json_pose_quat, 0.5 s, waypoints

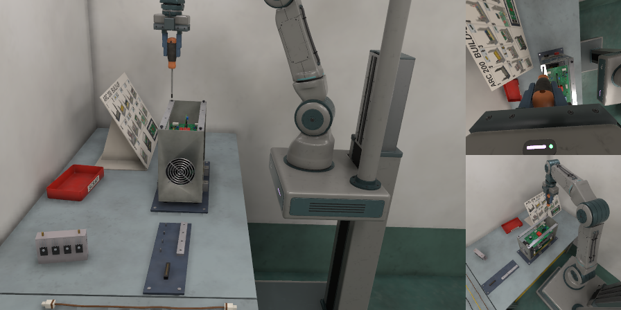R 519 -185 414, 0 0 -100, -99 13 0, 31. Base. Camera 388 1250 639, -6 -92 -38, -100 4 6
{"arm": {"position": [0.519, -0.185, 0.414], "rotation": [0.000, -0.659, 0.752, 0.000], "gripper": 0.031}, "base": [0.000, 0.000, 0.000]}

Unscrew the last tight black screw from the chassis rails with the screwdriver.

{"arm": {"position": [0.520, -0.184, 0.414], "rotation": [0.000, -0.225, 0.974, 0.001], "gripper": 0.022}}
